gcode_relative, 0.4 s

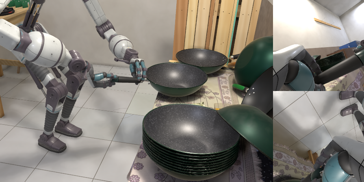R 551 -163 670, 70 69 -19, -48 25 -84, 26, tips 21 27 154, 30 72 155, 6 76 155. L 656 -54 652, 42 -67 -61, -58 32 -75, 23, tips 22 -37 153, 29 -80 155, 5 -80 154. Base. Camera 1251 -1411 1347, -36 81 -46, 91 42 2

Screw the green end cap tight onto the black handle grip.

T1 G91 G1 X-0.2 Y0.2 Z-0.6 A5.1 B5.6 C-1.4 S11.4
T1 M100 (thumb) 1.1 1.1 0.6
T1 M100 (index) -0.3 -1.0 0.4
T2 G91 G1 X0.0 Y0.0 Z0.0 A0.0 B0.0 C0.0 S8.0
